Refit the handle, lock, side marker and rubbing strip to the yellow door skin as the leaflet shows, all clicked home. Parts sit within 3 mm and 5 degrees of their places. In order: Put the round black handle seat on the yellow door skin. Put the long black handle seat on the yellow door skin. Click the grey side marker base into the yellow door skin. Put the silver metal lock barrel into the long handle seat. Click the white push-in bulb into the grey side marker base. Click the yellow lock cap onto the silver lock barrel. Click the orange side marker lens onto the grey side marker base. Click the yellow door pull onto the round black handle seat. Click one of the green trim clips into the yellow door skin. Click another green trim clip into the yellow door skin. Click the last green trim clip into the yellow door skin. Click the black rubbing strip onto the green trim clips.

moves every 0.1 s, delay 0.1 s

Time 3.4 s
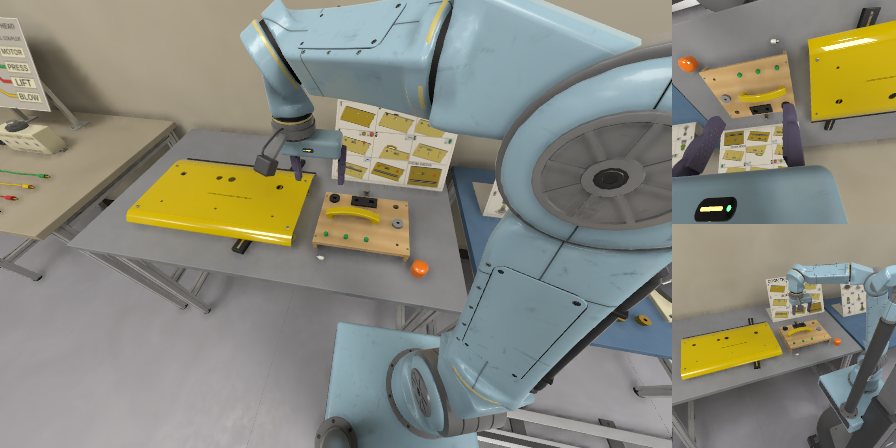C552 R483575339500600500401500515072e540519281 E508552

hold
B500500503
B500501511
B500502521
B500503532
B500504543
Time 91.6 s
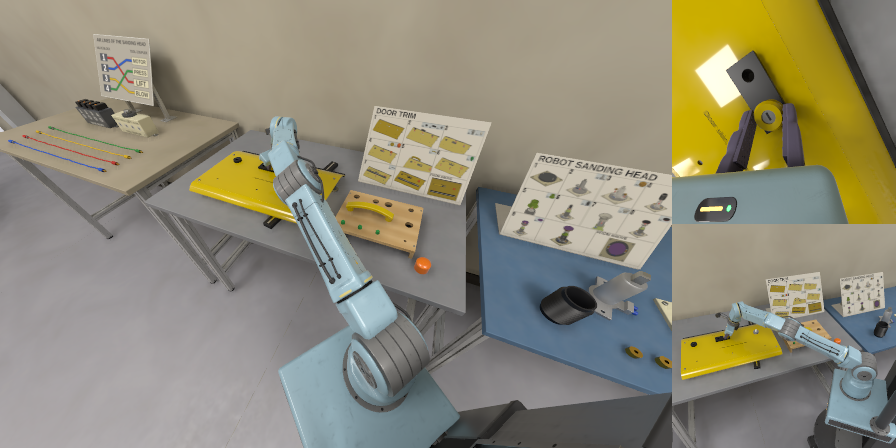C547 R436632460464587533566499575032e476586364 E470547

hold
hold
R500500501
R502500502
R503496502
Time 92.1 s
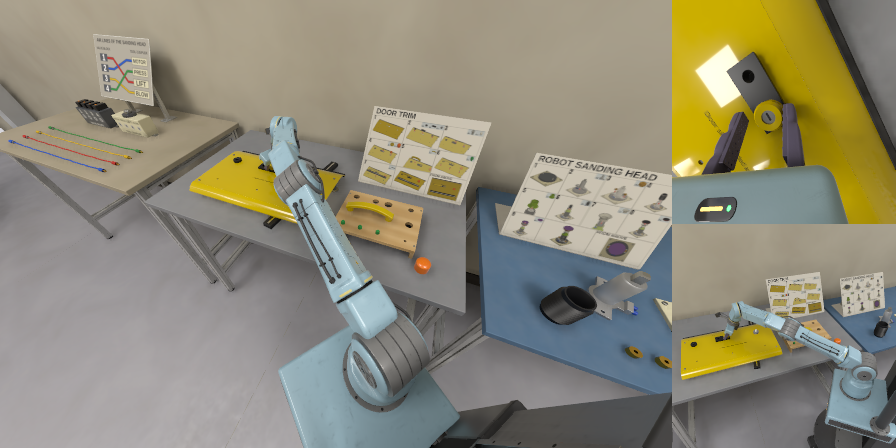C547 R436631460463587533566499575043e476586364 E470547

R503489499
R508484494500499500515
R517482486500498499500
R524484479500497499500
R531487473500496499500
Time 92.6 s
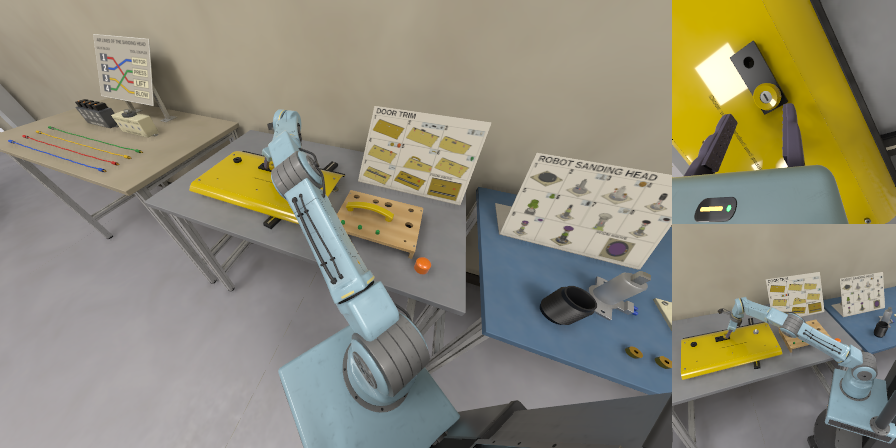C547 R441625456463587532565499576058e477579361 E470547

R536491470499495499500
R538494467499494500500
R541496466499494499500
R541497467499494499500
R541498467499494499500
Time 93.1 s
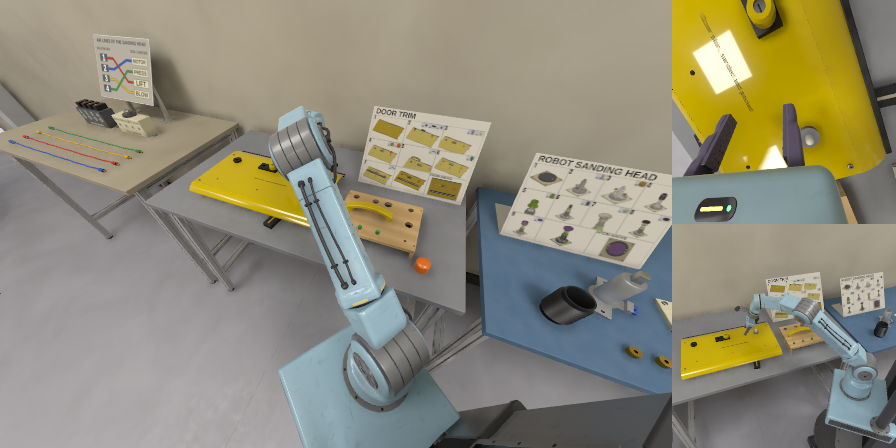C547 R461621440461588529557498582058e483555348 E470547

R541499467498494499500
R541499467498494499500
R541500467499493499500
R542500467499493499500
R542501468499494499500
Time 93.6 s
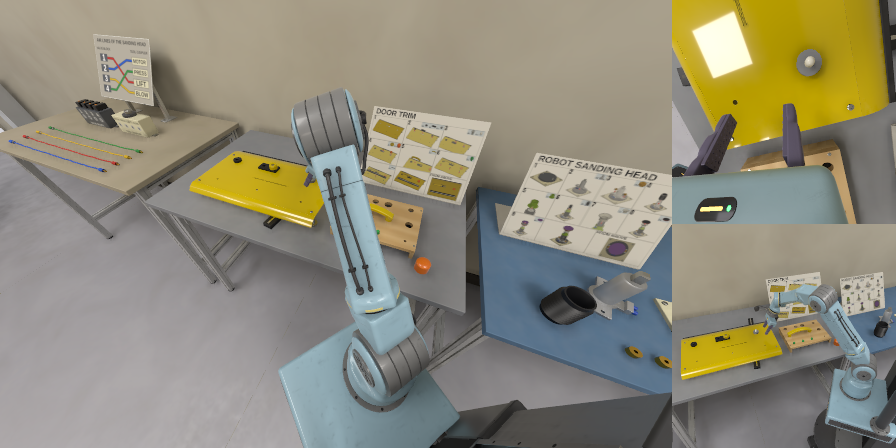C547 R481620423459588523547499588058e496540338 E470547

R542502467499494499500
R541502467499494499500
R541502468499494499500
R542503467499494499500
R541503467499494499500
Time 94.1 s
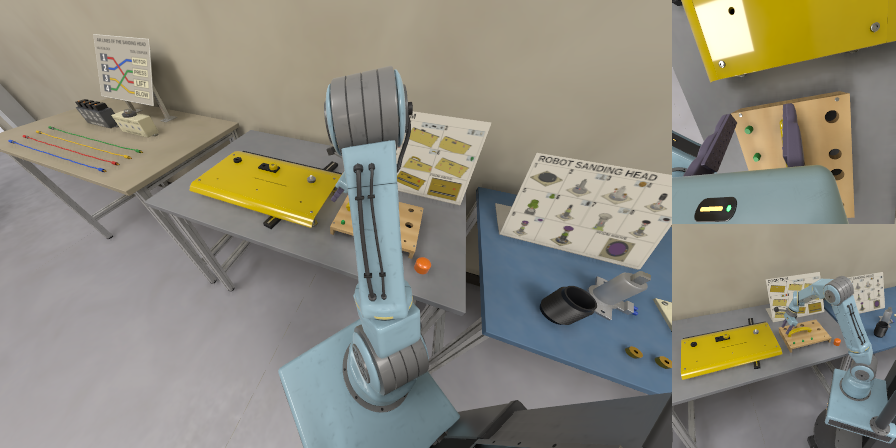C547 R505621403458589517536499593058e509531329 E470547

R542504468499494499500
R542504468499494499500
R542504467499494499500
R541505467500494499500
R542506468500494499500
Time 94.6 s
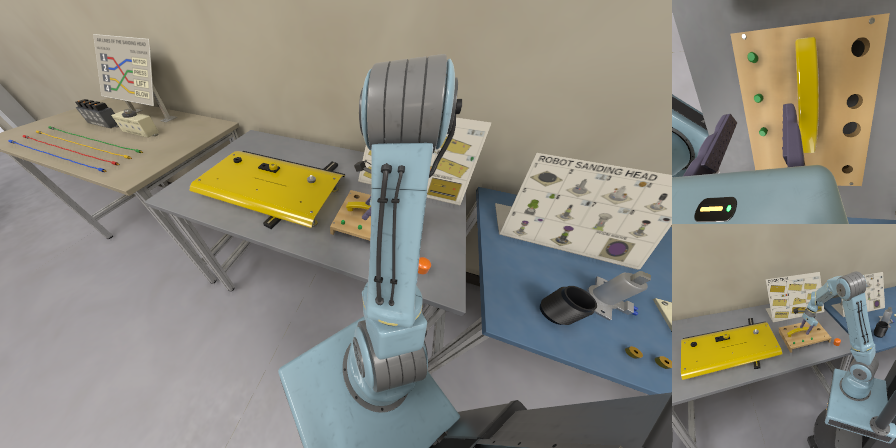C547 R527623385457590512525499597058e520526322 E470547

R542506468499494499500
R542507467499494499500
R541508467499493499500
R541509467499493498500
R540510467499494499500
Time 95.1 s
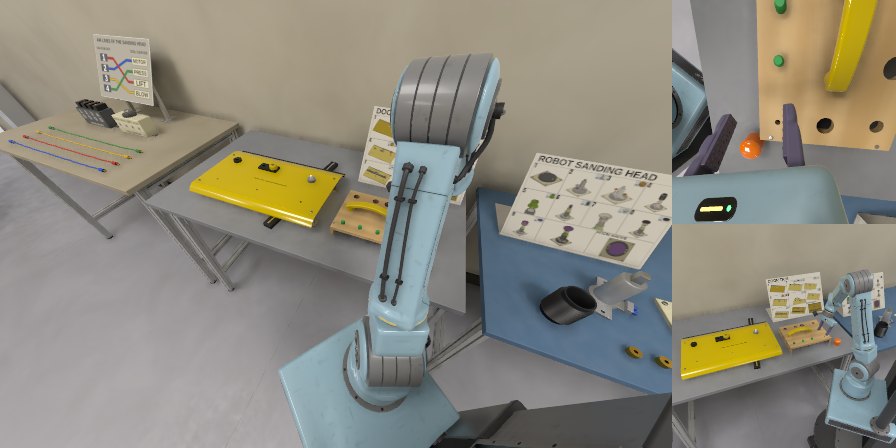C547 R549627367458590506512499599058e529525319 E470547

R538512469500495499500
R535515471500495499500
R524516479499496499500
R515516487499497499500
R507511493
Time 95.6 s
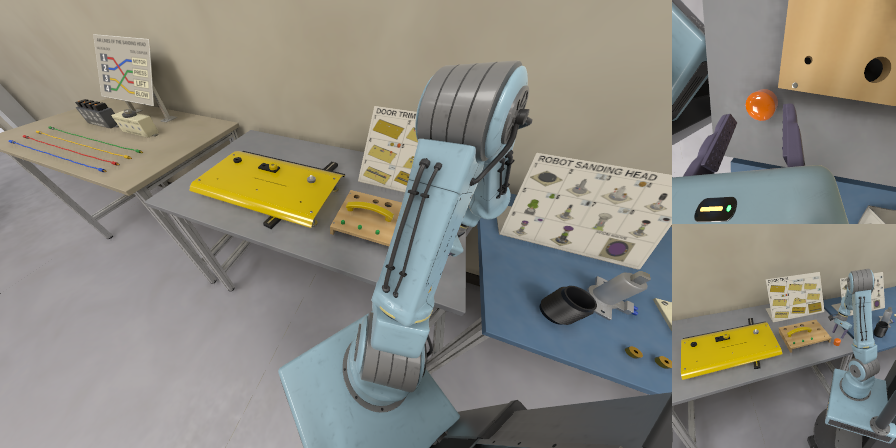C547 R566634353459591502503500600058e539527322 E470547

hold
hold
hold
R497512498500500501500
R495523496500501501500
R495525497
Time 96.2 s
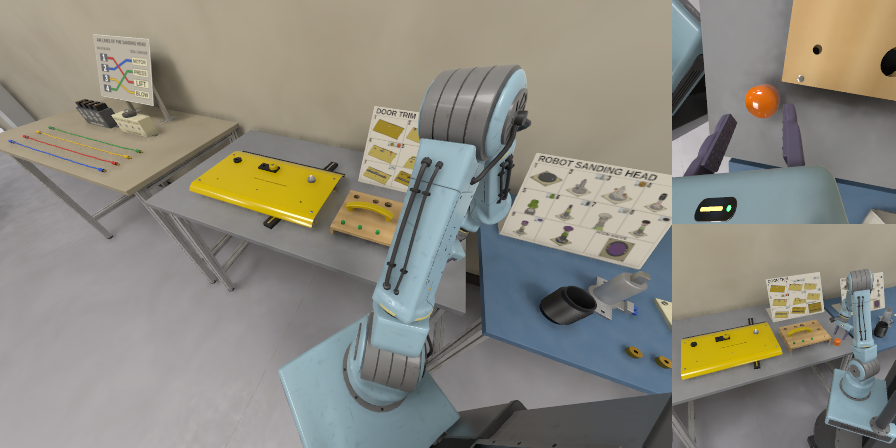C547 R566638351459591501502500600058e541529326 E470547

R495520499
R497512499
R499504497
hold
hold
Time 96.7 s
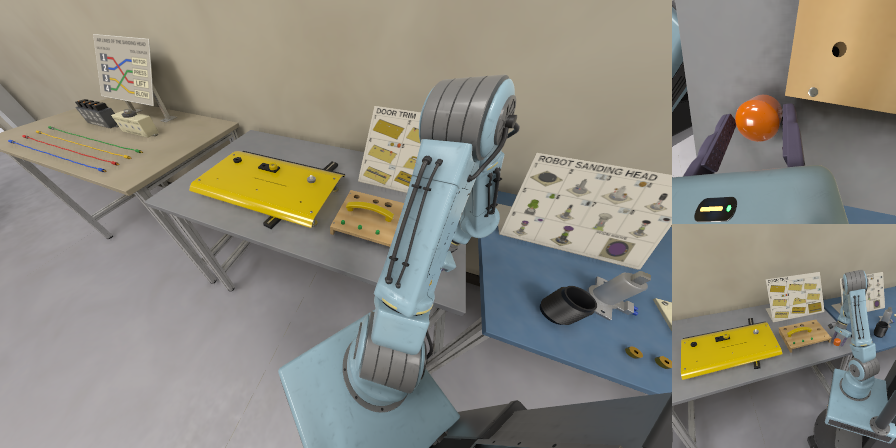C547 R564647350458591501503500600058e543533331 E470547

R500500500500500500474
hold
hold
hold
hold
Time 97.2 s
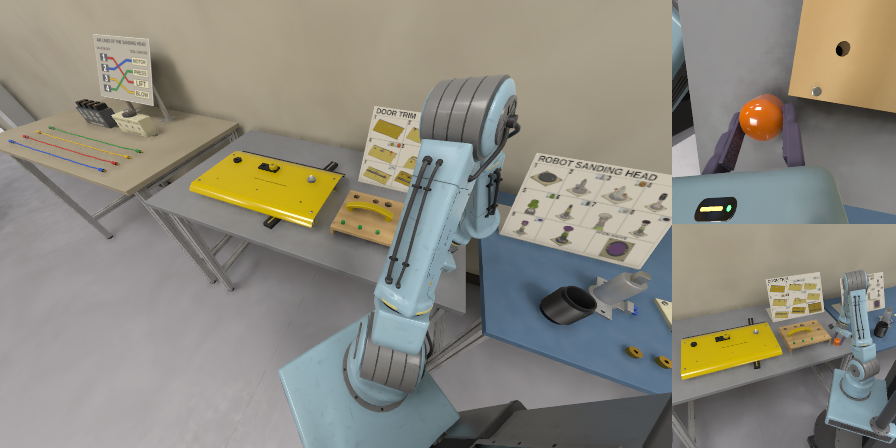C547 R564647349458591502503500600042e543533331 E470547

hold
hold
hold
R500494500
R500488500
